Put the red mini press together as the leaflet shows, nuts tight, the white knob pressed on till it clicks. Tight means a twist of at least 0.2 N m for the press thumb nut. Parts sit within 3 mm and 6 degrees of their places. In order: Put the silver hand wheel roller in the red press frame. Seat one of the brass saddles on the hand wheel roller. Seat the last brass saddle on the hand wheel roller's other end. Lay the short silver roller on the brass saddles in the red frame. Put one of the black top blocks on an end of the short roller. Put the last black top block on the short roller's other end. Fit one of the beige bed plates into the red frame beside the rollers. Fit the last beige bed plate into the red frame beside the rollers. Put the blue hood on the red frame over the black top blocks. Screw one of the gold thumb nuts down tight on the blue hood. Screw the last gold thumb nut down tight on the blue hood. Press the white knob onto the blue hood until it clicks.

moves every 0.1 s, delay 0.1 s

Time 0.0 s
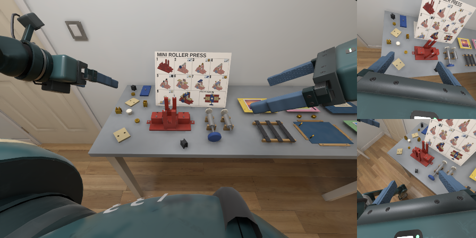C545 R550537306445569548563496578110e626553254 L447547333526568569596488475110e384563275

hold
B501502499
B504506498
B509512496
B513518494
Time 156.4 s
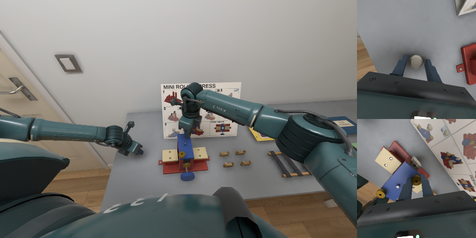C545 R517614341500600500545500590027e571553289 L453645338514595530591500459041e390551294

R500500500500501500500
R500499500 L500499500
R500495500 L500494500
R502490499 L502487500
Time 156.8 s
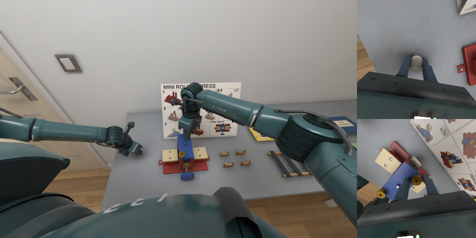C545 R517614341500600500546500589038e571553289 L453645338514595530591500459030e390551294

R508486495501499502500 L510476498500503500500
R517485491502499504512 L519467496500508500500
R529489485502498506500 L532462493500513500500
R538495479503497507500 L543460491500516500500
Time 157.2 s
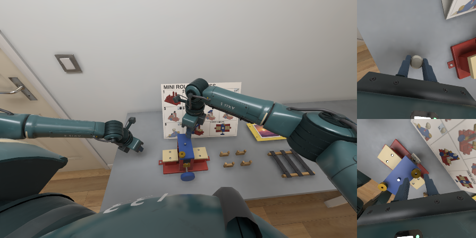C545 R521609339497600502545499589039e579551288 L458635337515594529589500454030e389549293

R545501475503496508500 L550462489500518500500e518496523
R548504473503496509500 L553464488499519500500
R549507472504496510500 L556467487499520500500
R548508473504496510500 L557470487500520500500
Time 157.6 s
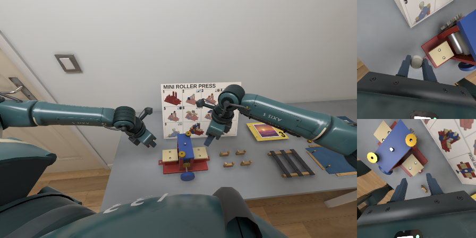C545 R539608328485599507540500592050e605553276 L478618333522595524573500432030e396547302

R544509475503497509500 L555475487500518500500
R539509477502497508500 L552480488500516500500
R529507483502497506500 L539488491500512500500
R519505489 L525494494500508499500e521496512
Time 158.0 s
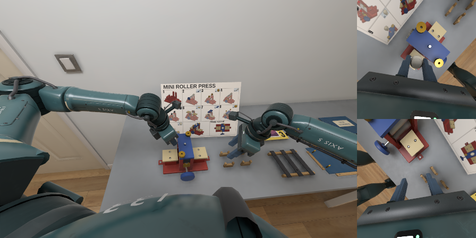C545 R559612317471595511535500594050e624557255 L502607327527595517551500414030e412546316

R509503496500500501500 L512498497500504499500
R502501499 L504499499
L501500500500501500500
R500500500
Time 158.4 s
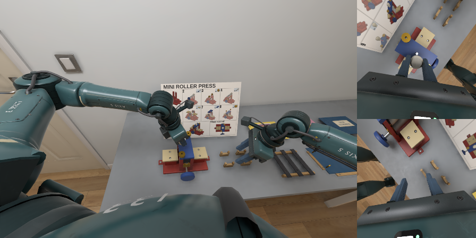C545 R564613314468594512534500594050e628557249 L509605325529595515544500410030e419545319

hold
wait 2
L501501501
L504502502
L507504503499500499500
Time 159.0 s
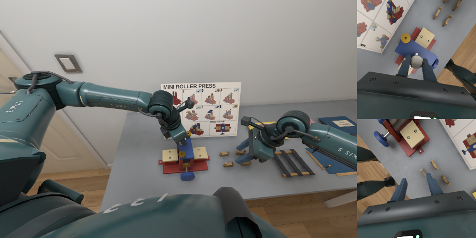C545 R564613314468594511534500594050e628557249 L510605325529595514544500410030e419545319

L508506504
L507506503500500499500
L505506502
L502506501
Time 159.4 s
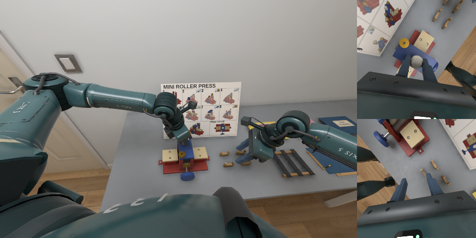C545 R564613314468594511534500594050e628557249 L513608327531594514544499410030e421547320

L500506500
L500504500
L500503500
hold
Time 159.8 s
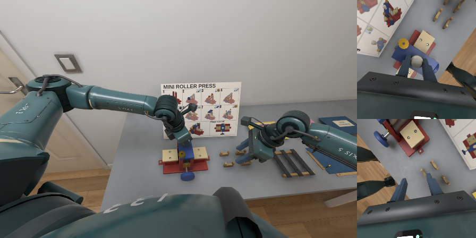C545 R564613314468594511534500594050e628557249 L513610327531594514544499410030e422548320

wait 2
L500500500
L500501500
L500503500
L500505500
L500506500
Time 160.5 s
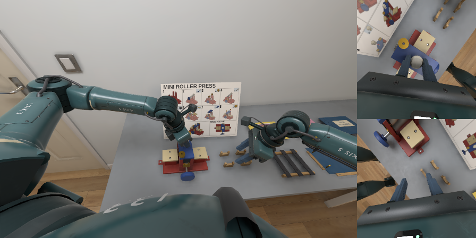C545 R564613314468594511534500594050e628557249 L513611327531594514544499410030e422549320

L500508499
L499510499
L499513499
L499514499
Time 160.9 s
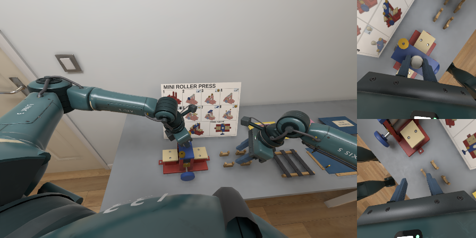C545 R564613315468594512534500594050e628557249 L513611327531594515544500410030e422549321

L499515499
L500515499
hold
hold
L500514499
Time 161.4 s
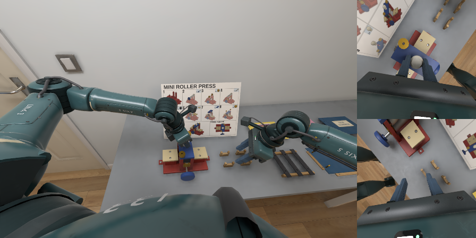C544 R564613315468594512534500594050e628557249 L513611328532594515544500410030e422549321

L500512499
L500510499
L500507499
L500504499
L500501500
L500499500
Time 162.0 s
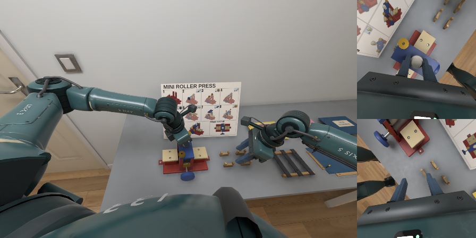C545 R564613315468594512534500594050e628557249 L513611327531594515544500410030e422549320

L500498500
hold
hold
L500500500
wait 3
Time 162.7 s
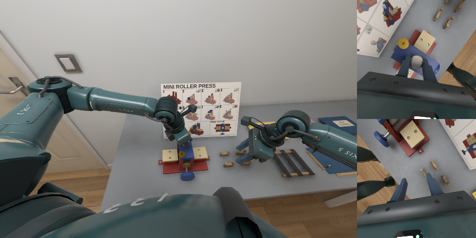C545 R564613314468594512534500594050e628557249 L513611327531594514544499410030e422549320

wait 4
L500500500500500500515
hold
hold
hold
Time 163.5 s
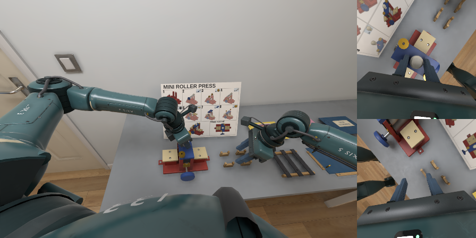C545 R564613314468594511534500594050e628557249 L513611327531594514544499410044e422549320

L500499500
L499493499
L496487499499501500500
L487482500499503500500
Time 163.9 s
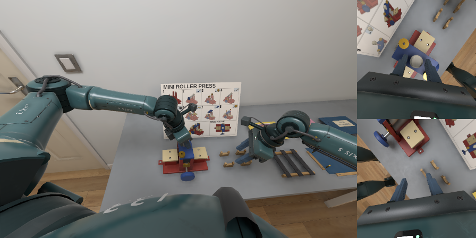C545 R564613314468594511534500594050e628557249 L513609327531594514544499410045e422549320

L475480502500507500505
L461484502500511500500
L451490503500514500500
L447497504500516500500
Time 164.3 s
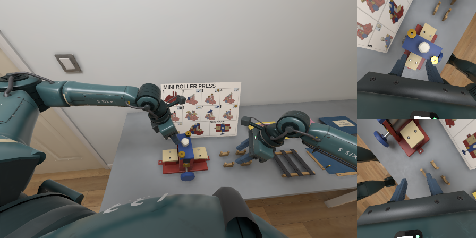C545 R564613314468594511534500594050e628557249 L499602328532594510532499405050e410544315

L451501504500515500500
L463503503500511500500
L476503502500507500500
L489502501500504501500
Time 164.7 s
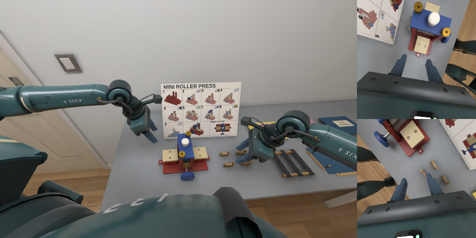C545 R564613314468594511534500594050e628557249 L481602329535594504513500401050e394542300

hold
hold
hold
hold
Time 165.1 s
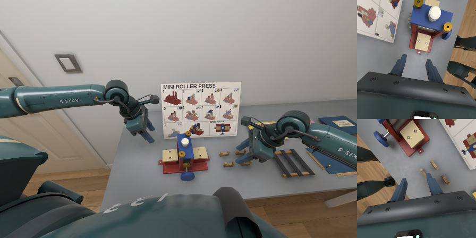C545 R564613314468594511534500594050e628557249 L479602329534594503511500401050e392542298

hold
hold
hold
hold
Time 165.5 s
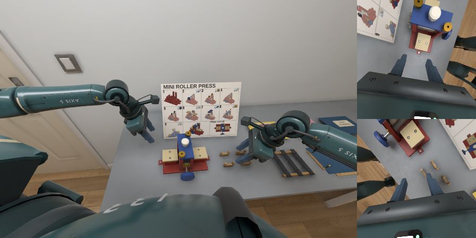C545 R564613314468594511534500594050e628557249 L479602329534594503511500401050e392542298

hold
hold
hold
hold
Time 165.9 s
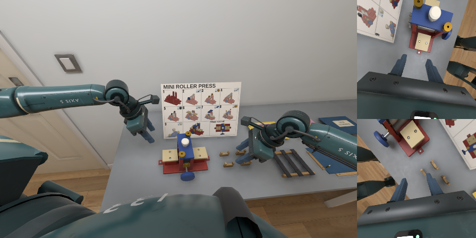C545 R564613314468594511534500594050e628557249 L479602329534594503511500401050e392542298

done
